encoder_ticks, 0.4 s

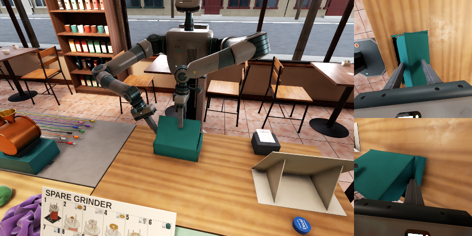R joints 71 36 -83 102 -92 63 60, 587 -47 91, -1 48 -87, 3 -87 -48, 0. L joints 108 25 -116 106 97 -68 -11, 583 96 186, 6 1 -100, 100 3 6, 57. Torso joints 676. Base. Camera 1369 303 756, -80 -24 -56, -28 96 -1
2853,2454,1104,3203,997,2766,2729,0,3274,2330,733,3258,3156,1269,1920,57,676,0,0,2048

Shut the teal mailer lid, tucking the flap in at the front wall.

2849,2449,1097,3196,988,2767,2731,0,3260,2325,666,3460,2813,1296,2238,56,676,0,0,2048
